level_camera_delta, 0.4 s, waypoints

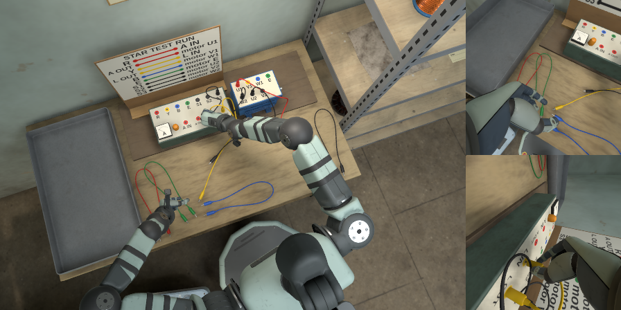R -91 1325 489, -4 72 70, -100 0 -6, 1, tips 13 29 105, 13 49 106, 6 37 55, -8 35 49. L -178 1258 150, 67 65 35, 73 -65 -20, 18, tips 12 -18 104, 13 -61 105, 6 -36 62, -8 -34 55. Base. Camera 2268, 0 97 24, 100 0 0

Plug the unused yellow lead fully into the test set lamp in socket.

R497486504500500500509t500494500i499506499m500500506r500499506 L500500500t500500500i500500500m500500500r500500500 B500500500
